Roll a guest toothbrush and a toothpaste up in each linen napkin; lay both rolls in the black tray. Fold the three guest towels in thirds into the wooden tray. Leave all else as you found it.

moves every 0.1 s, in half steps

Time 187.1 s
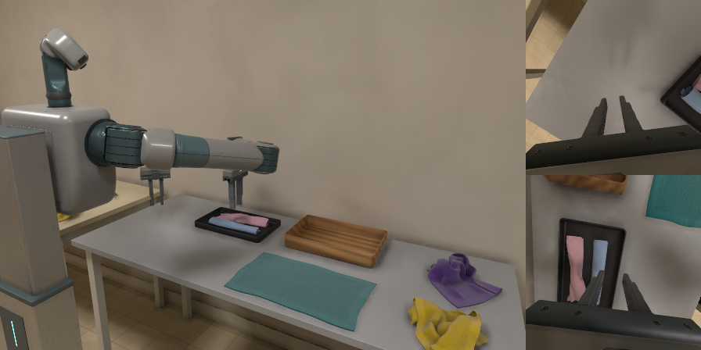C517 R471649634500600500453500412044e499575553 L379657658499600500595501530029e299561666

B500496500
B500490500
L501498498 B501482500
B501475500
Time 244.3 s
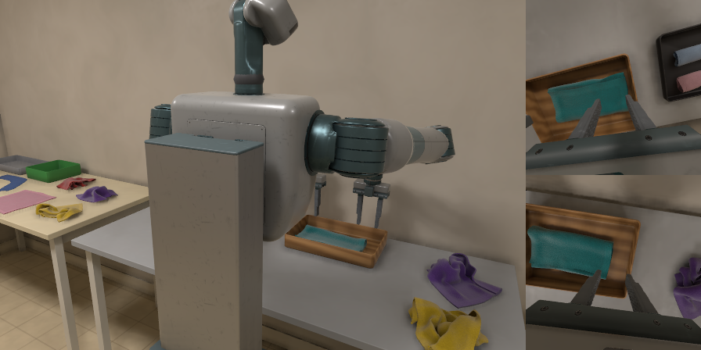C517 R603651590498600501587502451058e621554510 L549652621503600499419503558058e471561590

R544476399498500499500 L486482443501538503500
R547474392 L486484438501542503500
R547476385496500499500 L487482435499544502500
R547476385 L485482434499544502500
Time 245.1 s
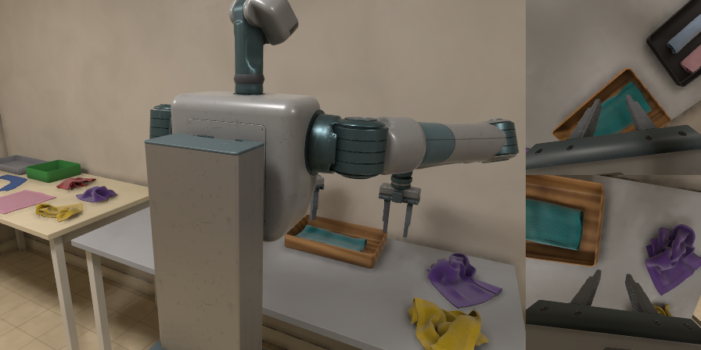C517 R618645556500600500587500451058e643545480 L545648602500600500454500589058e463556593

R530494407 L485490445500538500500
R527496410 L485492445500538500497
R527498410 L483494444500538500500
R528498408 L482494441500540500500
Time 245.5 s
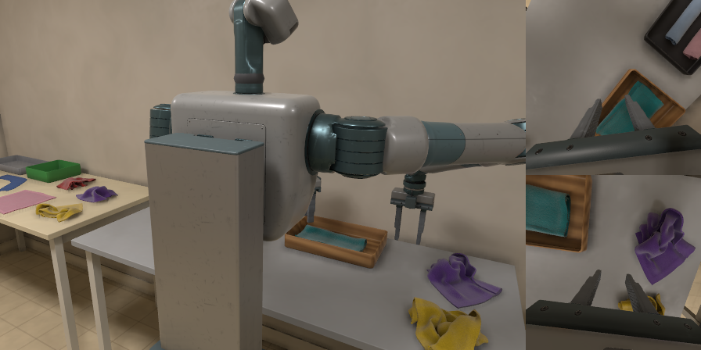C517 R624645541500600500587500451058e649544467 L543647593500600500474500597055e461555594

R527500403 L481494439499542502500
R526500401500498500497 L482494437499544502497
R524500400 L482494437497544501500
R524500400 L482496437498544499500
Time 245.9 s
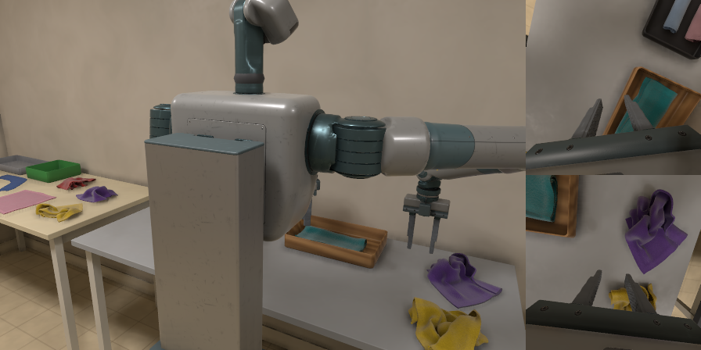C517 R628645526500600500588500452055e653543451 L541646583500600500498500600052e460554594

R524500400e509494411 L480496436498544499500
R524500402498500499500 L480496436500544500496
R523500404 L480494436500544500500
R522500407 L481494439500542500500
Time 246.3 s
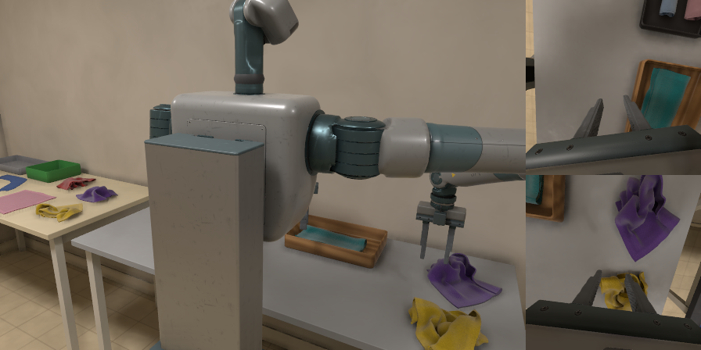C517 R633645510500600500588500452055e654543435 L538645573500600500523500597048e459554594

R521500409 L482496441500540500500
R519498415500498500497 L483496446500538500497e509492499
R516500420 L484496448500536500500
R513500428 L484496453497532501500
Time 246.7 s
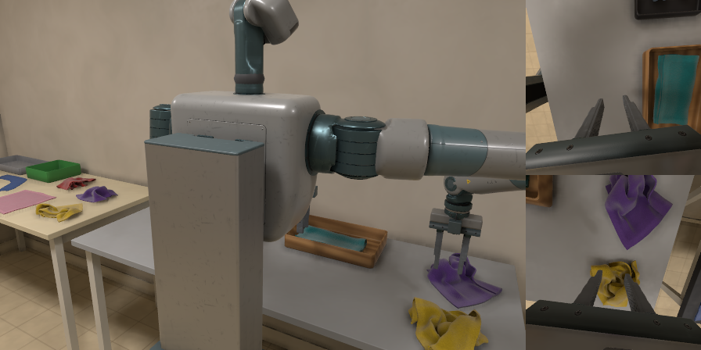C517 R637645496500600500588500453052e653543420 L536645564500600501543499590045e460553594

R513500434 L485498457497530501500
R511498444 L487498463497526501497
R508498452 L488498470500522500500
R506498464498498499500 L491496475500516500500
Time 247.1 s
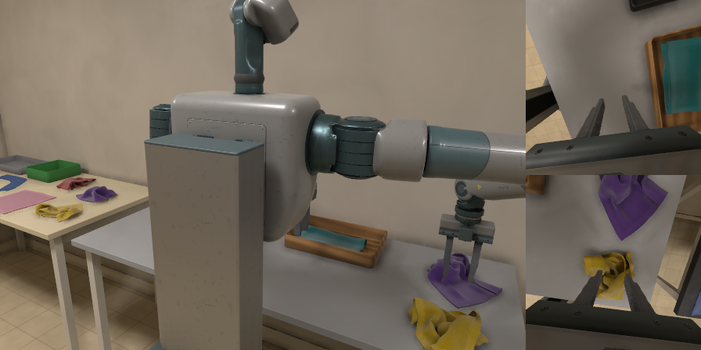C517 R639646487500600500588500453052e651543410 L534645558500600500557500582042e461552594

R504498474 L494496483500512500500
R500498483 L496498490
hold
R498498495 L497500497500502500497
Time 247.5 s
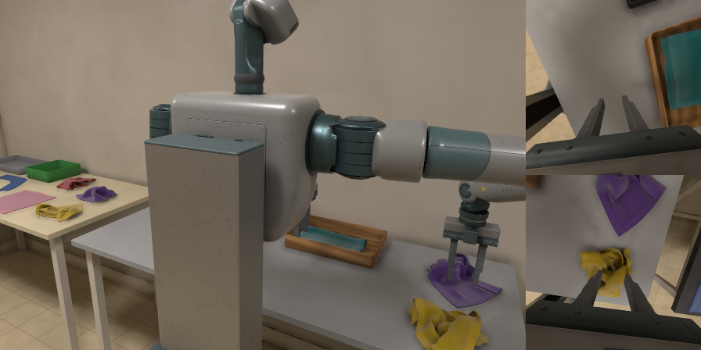C517 R640646483500600500589500454052e650543406 L534645556500600500561500579042e462552594

L497498497500502500497
hold
hold
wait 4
R497498503 L497500501
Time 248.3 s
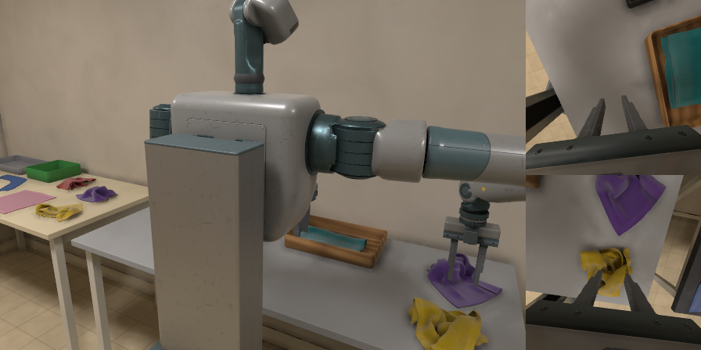C517 R640646483500600499589499454052e650543406 L534644555499600500562501579039e462552594

hold
hold
L496500500
hold
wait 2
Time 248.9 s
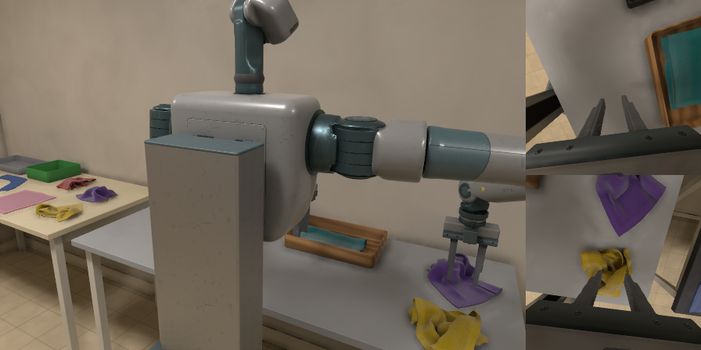C517 R640646483500600499589499454052e651543407 L534645556499600500562501579039e462552594

R496502494500504500497
R494506487500510500500 L498498499
R490516477500518500500
R485524466500524500500
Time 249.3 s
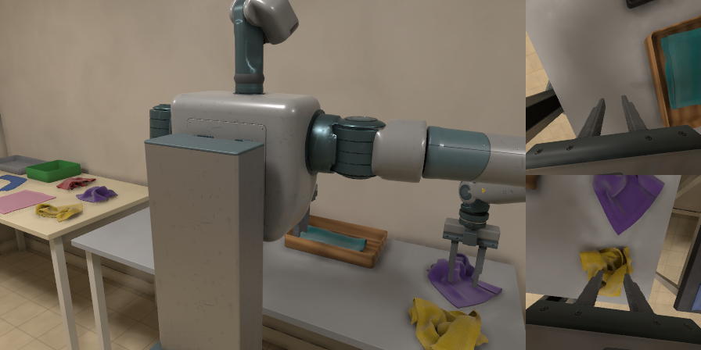C517 R639647482500600499587500450049e650544406 L534645556499600500562501579039e462552594

R483534455500532500500
R480540447501538498497
R479544440501544498500
R476548437500548500500
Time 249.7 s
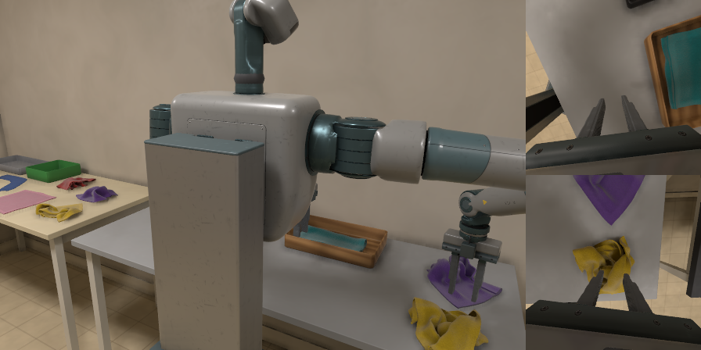C517 R637653474501600499575499434046e649545401 L534645556499600500562501579039e462552594

R475550432500552500500
R475552432500552500497
R476550435500550500500
R477546437500546500500
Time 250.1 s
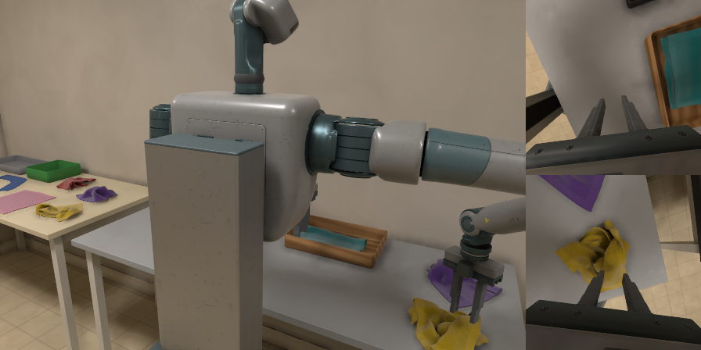C517 R633662464500600499553499415043e647546395 L534645556500600500562501579039e462552594

R479542444500540500500
R482536452500536500497
R486526464500528500500
R489518472500520500500
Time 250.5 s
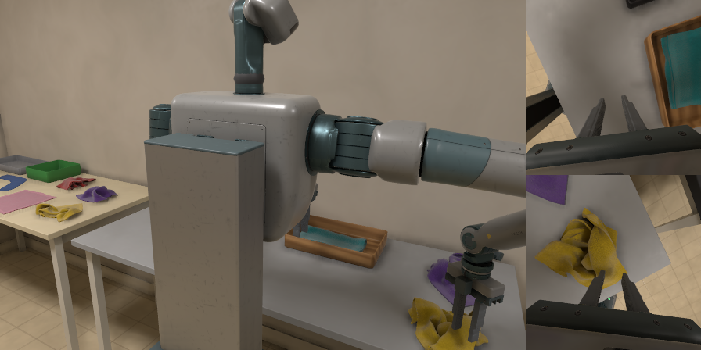C517 R631669456500600499534499406040e645547392 L534645556499600500562501579039e462552594

hold
hold
hold
hold
R498502499
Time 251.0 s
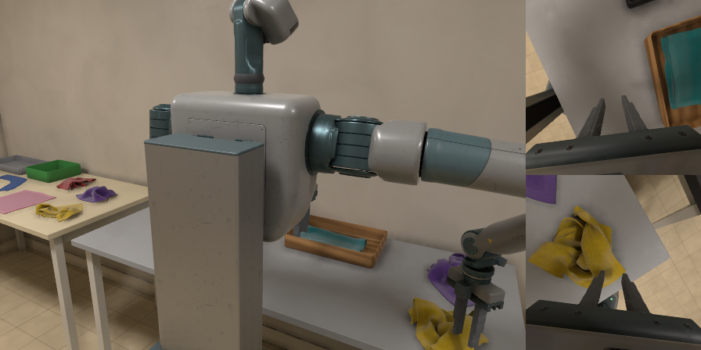C517 R630670454500600499530499405040e645547391 L534645556499600500562501579039e462552594

R498506499
R499514497
R500522496
R498530493
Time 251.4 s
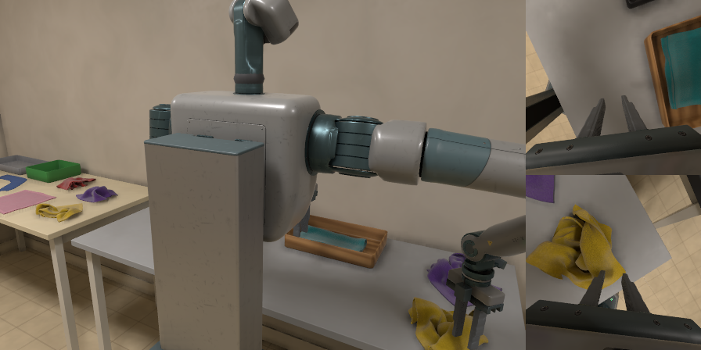C517 R630672454500600499530499405040e646548393 L534645556499600500562501579039e462552594

R498534493500500500497
R498536493
R500536496
R500536494
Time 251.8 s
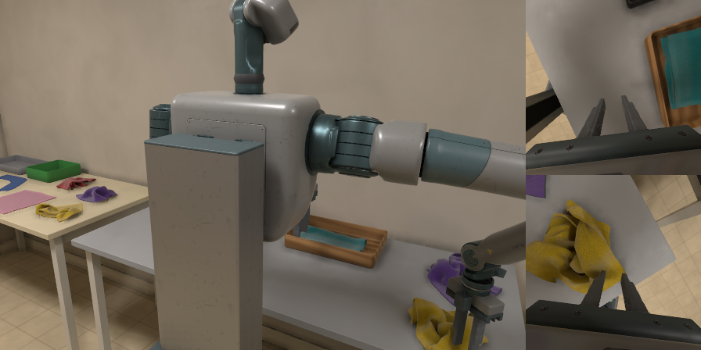C517 R631678453500600499530499405037e647549396 L534645556499600500562501579039e462552594

R498532495
R498524495
R497516497e502512507
R499508497e499512502
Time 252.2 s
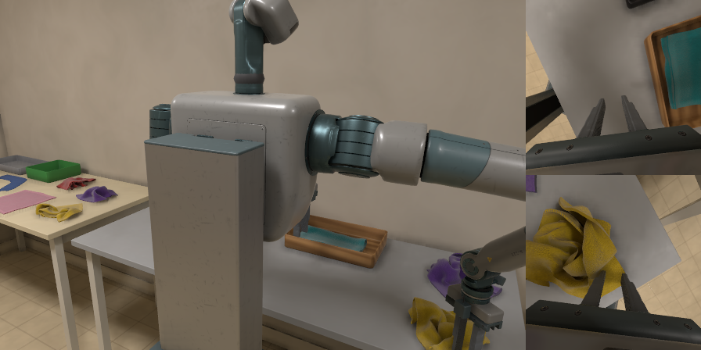C517 R631682452500600499530500405037e647551398 L534645556500600500562501579039e462552594

hold
hold
R499506497
hold
hold
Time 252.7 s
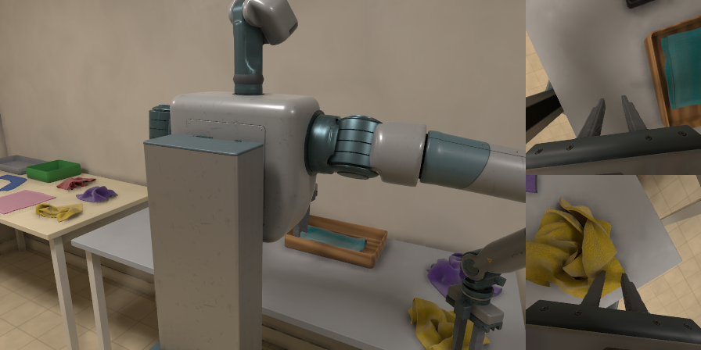C517 R631683452499600500530500405037e647552398 L534645556500600500562501579039e462553594

hold
R498506499
R497506501498500499493
R497506503
R497506503498500499494
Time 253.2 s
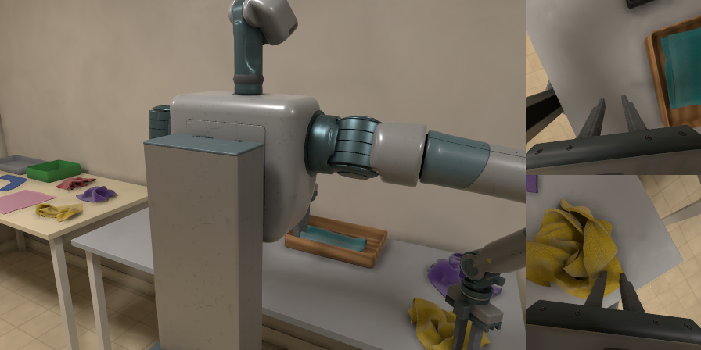C517 R631683453499600500530501405025e647552398 L534645556500600500562501579039e462553594

R497504503
R497504501498500499496
R497504503
R497504501498500499494
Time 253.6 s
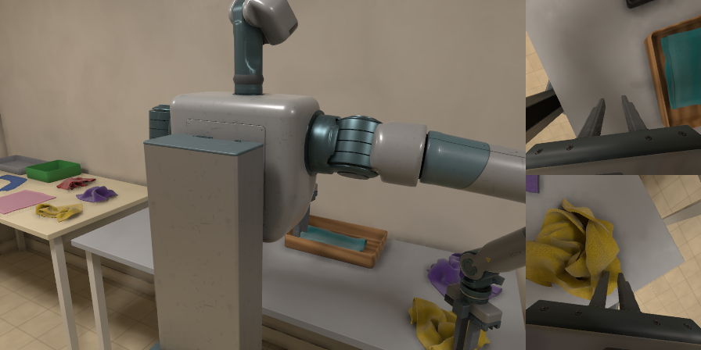C517 R630683454499600500530500405015e647552399 L534645556500600500562501579039e462553594

R497504503
R497504501498502499496
hold
R497504501498500499496
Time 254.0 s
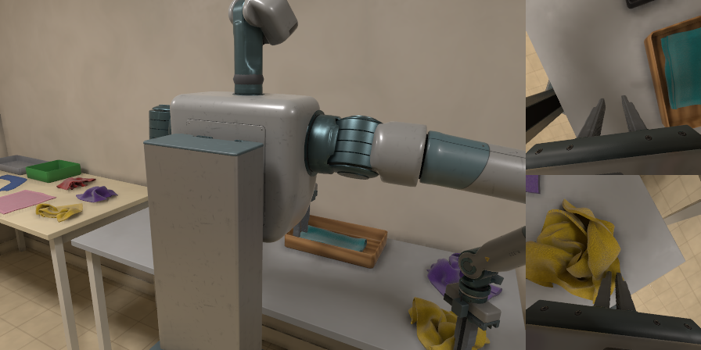C517 R630683454499600500530500404006e648553399 L534645556500600500562501579039e462553594

hold
hold
hold
hold
R498504499501500498490
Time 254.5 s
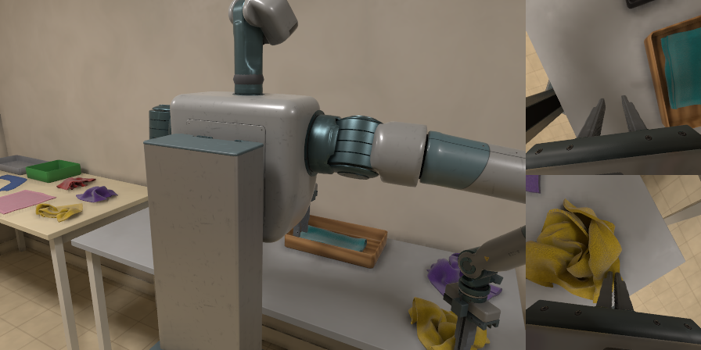C517 R630683454500600500530500405005e648553400 L534645556500600500562501579039e462553594

hold
hold
hold
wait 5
R498490499 L493496502
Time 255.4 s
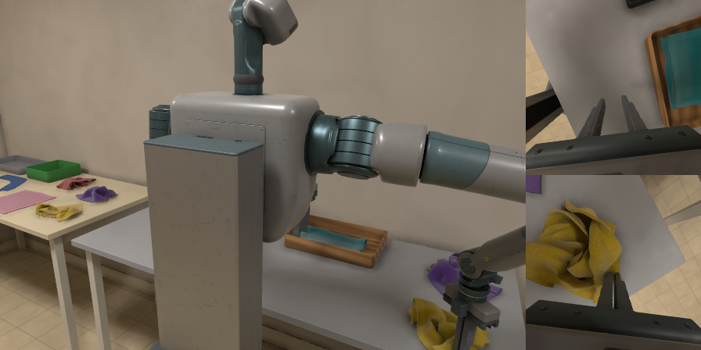C517 R630683454500600500530500405005e648553399 L534645556500600500562501579039e462553594

R499474504 L488494504
R499448508 L479492509
R499422514 L471490512
R501404520 L466488516
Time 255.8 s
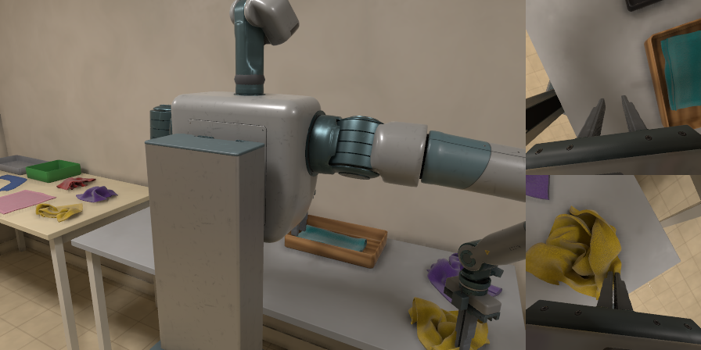C517 R631677456500600500530500405004e647550396 L531644557499600500562501579039e459552595

R498398521 L463486518
R498400521 L461484517499498497500
R499404519500502500500 L464484516498498495500
R498406521 L462484515497498492500e439490506
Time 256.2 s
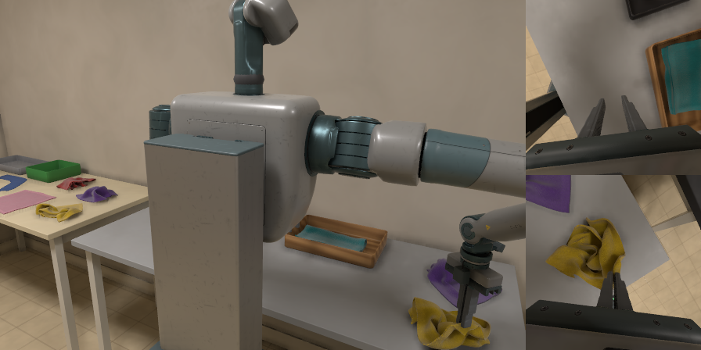C517 R631661459500600500530500405004e644546390 L526642560501600499561500579039e452550596

R500406522500504500500 L463482513494498489500e429486506
R498404521499504502500 L459480512491496484500
R498402521499506502500 L459480512488494480500
R497400523500508500500 L457478511488494476500
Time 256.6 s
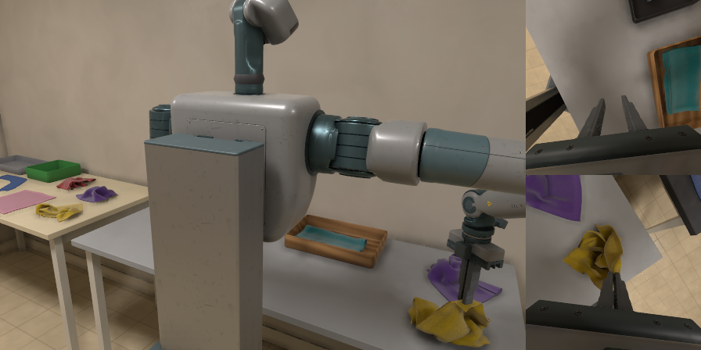C517 R631646463500600500528500404004e643543386 L520639562509600495560499580039e438549596

R497400523498508499500 L458478509484494474500
R495402524498508499500 L458476509483494472500
R495402524500510500500 L458476509481492471500
R494402526500510500500 L460476508482492469500
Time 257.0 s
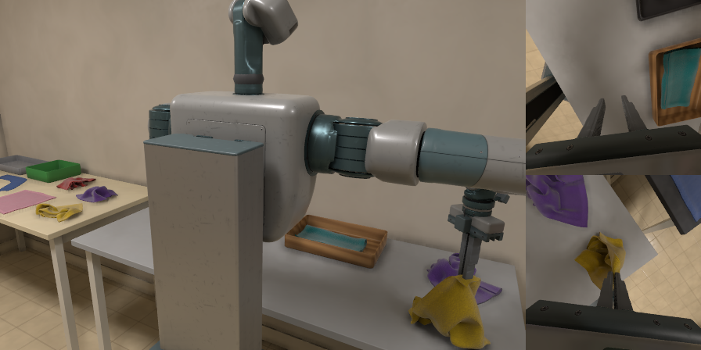C517 R631630467500600500523500403004e642542385 L514635564523596487556497583039e418550594

R494404526500510500500 L461476506482492469500
R494406526500510500500 L464476505482494469500
R493408528500512500500 L466476504481494471500
R492410527500512500500 L469476503481496471500
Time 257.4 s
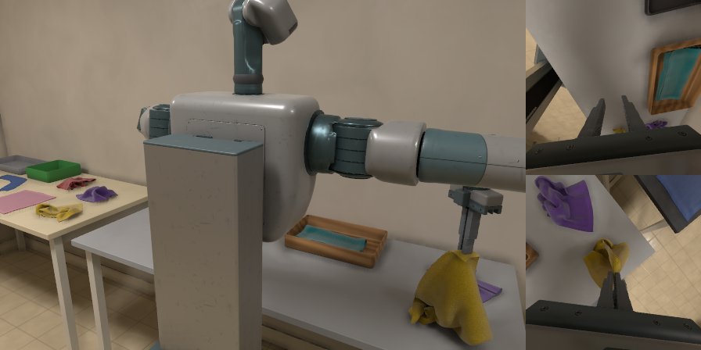C517 R630615471500600500518500402004e643541387 L508632565540589479553497585039e399552588

R491412529500512500500 L473476502483496472500
R488414530500512500500 L477478504482496474500
R486414531500512500500 L480478503484496474500
R480414533498512499500 L480478503484498474500
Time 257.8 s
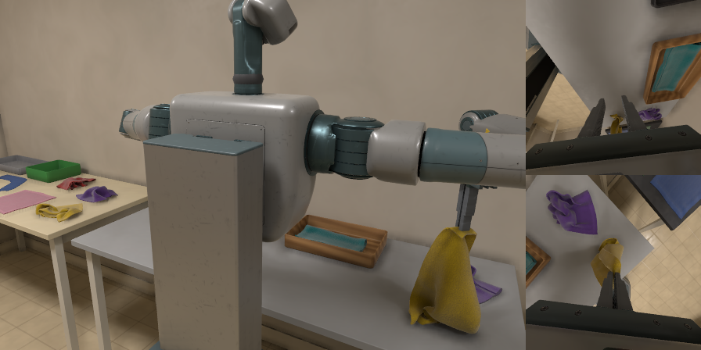C517 R629601476500600500511500401004e646539393 L504628565553580472550497586039e386553581

R476414538498512499500e522478565 L480476501484498474500
R470414542500514500500e523474573 L482476502483498472500
R467412545500516500500e522466575 L482476502483498472500
R463414545500516500500 L482476502483498472500
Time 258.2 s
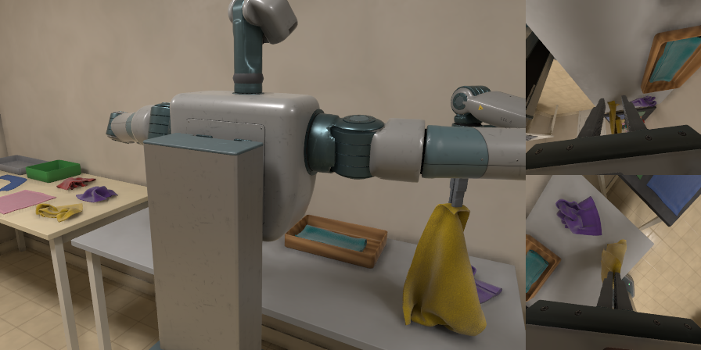C517 R625587483500600500504500400004e649536403 L501625566564569466549498587039e377555575

R460414547499516502500 L484474502483498472500
R457418550499516502500 L485476500482498474500
R454420551500518500500 L485478500482498474500
R450426551500518500500 L487478501484498474500
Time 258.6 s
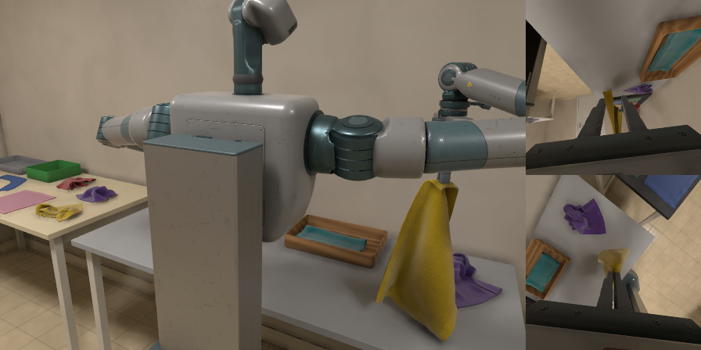C517 R618574491500600499495499400004e652530416 L499621566574555460548499588039e371558570

R448430550500518500500 L488478502486498475500
R446438550500518500500 L489480500487498478500
R444444549500518500500e497450585 L492482499489500479500
R444452549500518500500 L493484497490500481500
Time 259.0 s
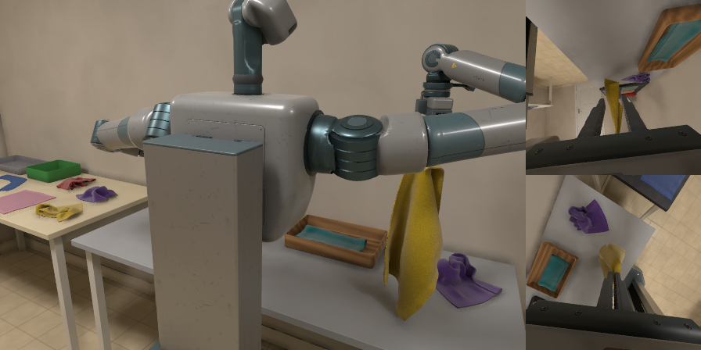C517 R610564499500600499485499401004e652522431 L497618567580542457547500588039e368561566

R440460547502516501500 L496486499491500484503
R438468549502516501500 L496488499493500486500
R431474550502518501500 L498488499493500486500
R420478556500520500500 L498490499494498489500
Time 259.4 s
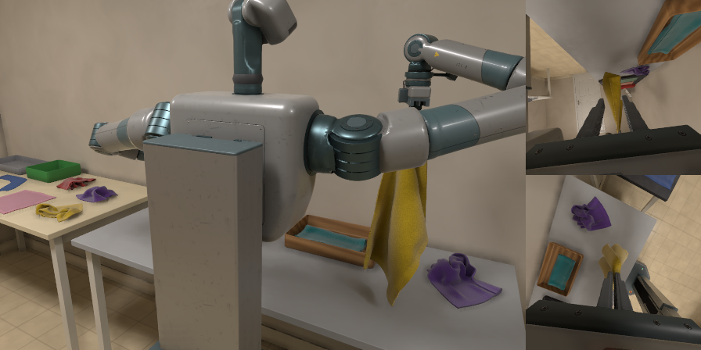C517 R600558507500600500476500403004e651515444 L497616567583533456547500588042e368563565

R409480561500520500500e471452607 L499490497494500489503
R401480564499520502500e463448610 L499492497496500490500
R399480565502520501500 L499492497496500490500
R400482564502520501500 L501492498495500491500
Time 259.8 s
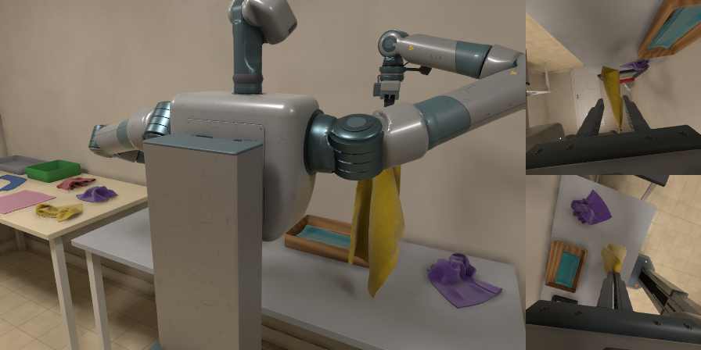C517 R585555518500600499466499406004e645507461 L497615567585526455547500588045e367564564

R403486561502520501500 L500492496497500492504
R412488553501518503500 L500492496496500494500
R421490546501514503500e453470576 L500494496498500495500
R441492535502510501500
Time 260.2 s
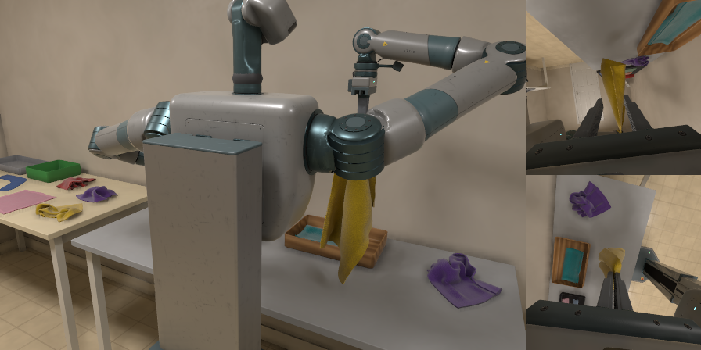C517 R571553527500600499457499410004e637501477 L496614567586522454547500588049e367565564

R459494522500508500500 L501496496499500497500
R476494512
hold
R498498499502502501500
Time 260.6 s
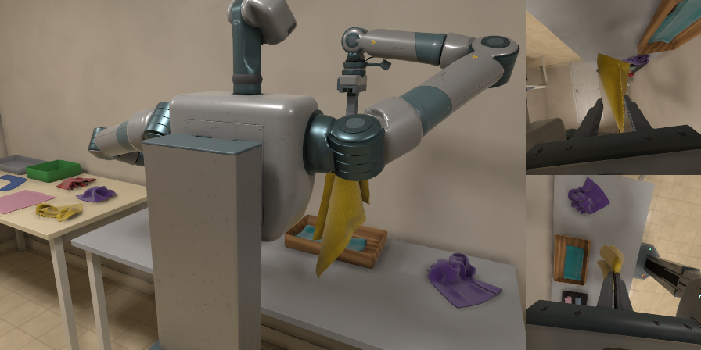C517 R565552531500600499454499411004e633498482 L496614567586521454547500588049e367566564

hold
hold
hold
hold
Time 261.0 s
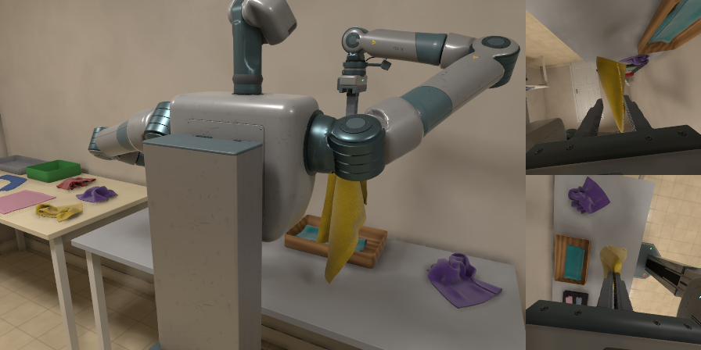C517 R565552531500600500454500411004e633499482 L496614567586521454547500588049e367566564

hold
R505498493 L504498495
hold
R505500493
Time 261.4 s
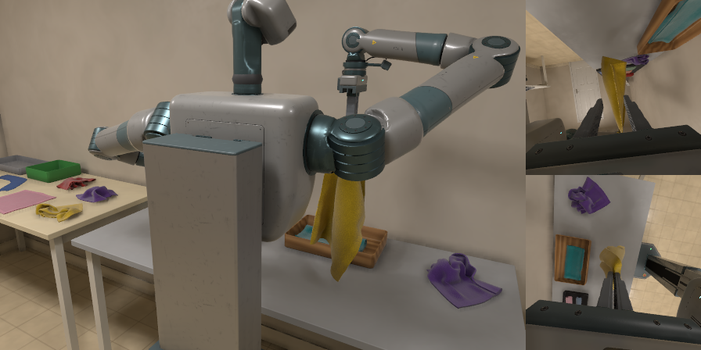C517 R565552531500600500454500411004e633499481 L497614567587521454547500588049e367566564

hold
hold
hold
hold
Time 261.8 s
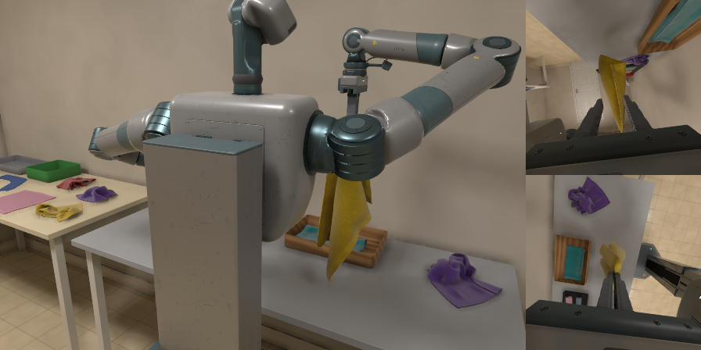C517 R566553531500600500454500411004e633499481 L497614567586521454547500588049e367566564

hold
hold
hold
hold
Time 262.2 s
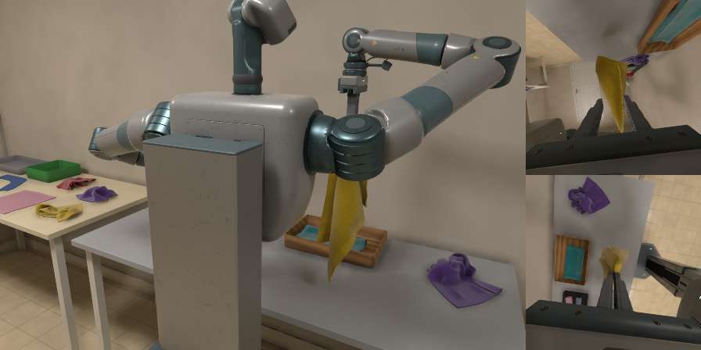C517 R566553531500600500454499411004e633499481 L497614567586521454547500588049e367566564

hold
hold
hold
hold
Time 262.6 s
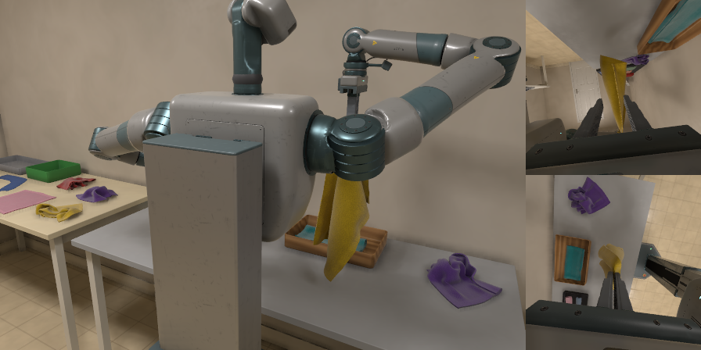C517 R566553531500600500454499411004e633499481 L497614567586521454547500588049e367566564

hold
hold
hold
hold
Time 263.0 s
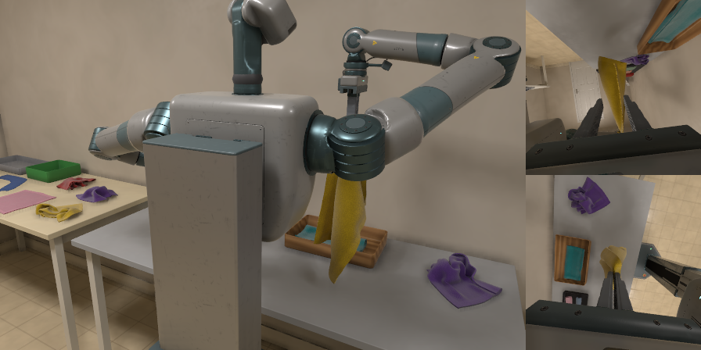C517 R566553531500600500454500411004e633499481 L497614567586521454547500588049e367566564

hold
hold
hold
hold
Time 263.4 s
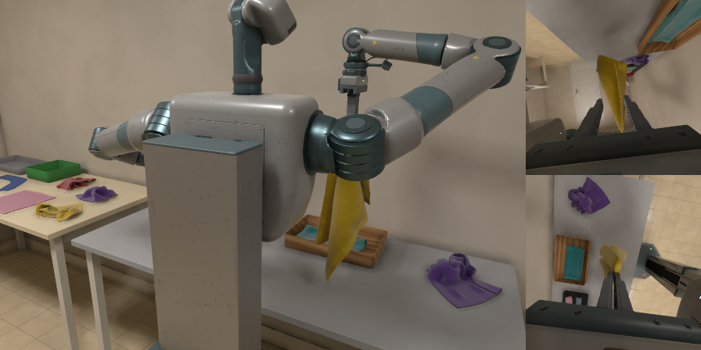C517 R566553531500600500454500411004e633499481 L497614567586521454547500588049e367566564

hold
hold
hold
hold
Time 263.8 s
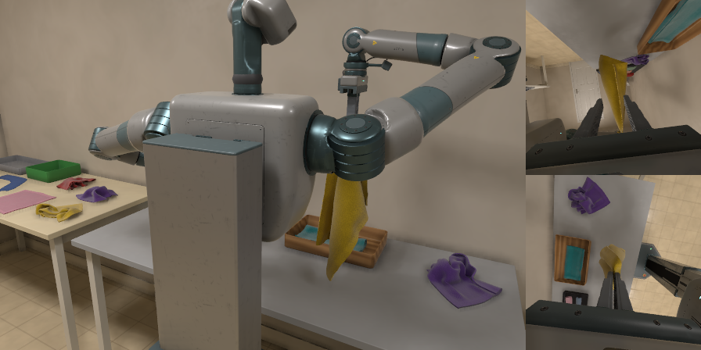C517 R566553531500600500454500411004e633499481 L497614567586521454547500588049e367566564

hold
hold
hold
hold
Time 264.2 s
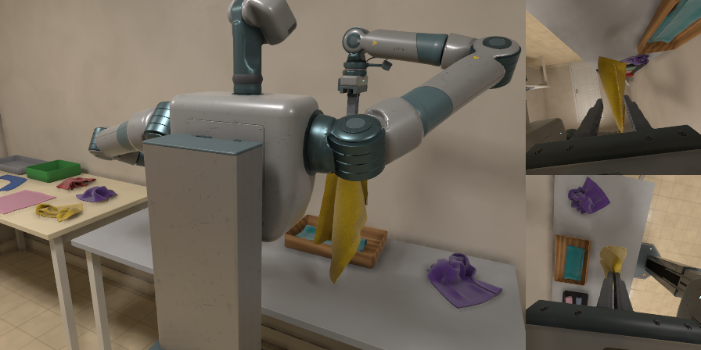C517 R566553531500600500454500411004e633499481 L497614567586521454547500588049e367566564

hold
hold
hold
hold
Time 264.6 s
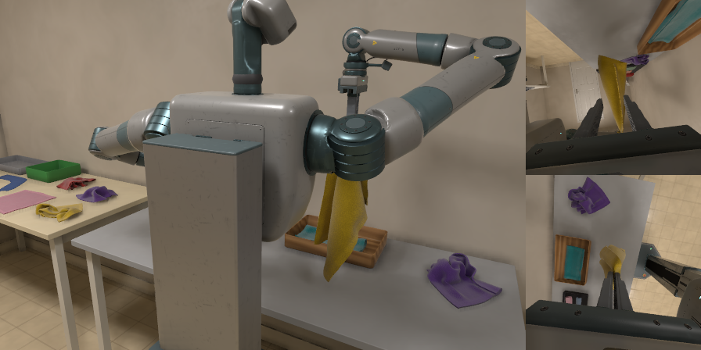C517 R566553531500600500454500411004e633499481 L497614567586521454547500588049e367566564

hold
hold
hold
hold
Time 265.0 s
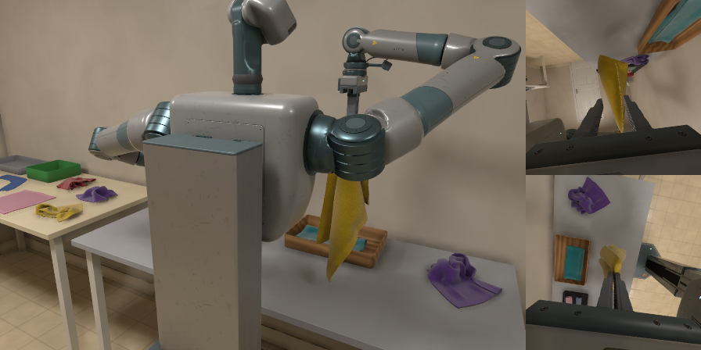C517 R566553531500600500454499411004e633499481 L497614567586521454547500588049e367566564

hold
hold
hold
hold
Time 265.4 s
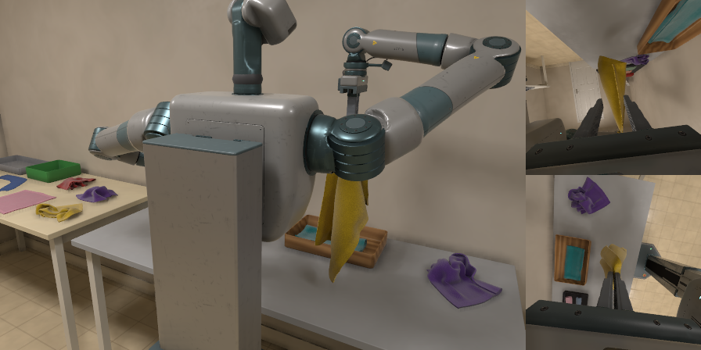C517 R566553531500600500454500411004e633499481 L497614567586521454547500588049e367566564

hold
hold
hold
hold
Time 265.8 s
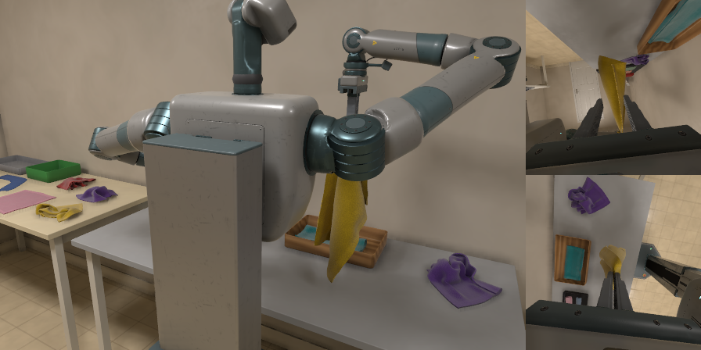C517 R566553531500600500454500411004e633499481 L497614567586521454547500588049e367566564

hold
hold
hold
hold
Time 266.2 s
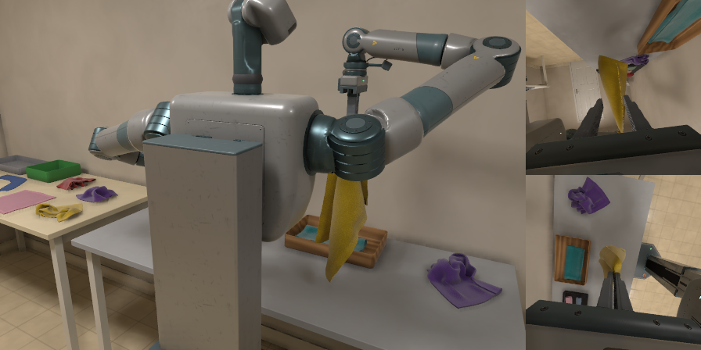C517 R566553531500600500454500411004e633499481 L497614567586521454547500588049e367566564

hold
hold
hold
hold
